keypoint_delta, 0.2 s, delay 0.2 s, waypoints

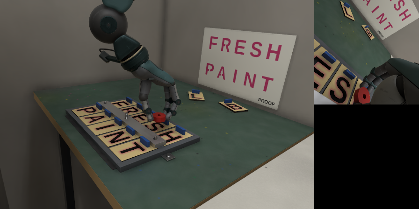R 16 225 513, 8 98 -18, 90 0 44, 27, tips 15 25 124, 23 67 125, 7 67 125. Base. Camera 285, 2 36 93, 100 -5 0

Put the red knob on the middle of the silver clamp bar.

R422494542521501506490501503t501513497i499494498m500494498 B500500500
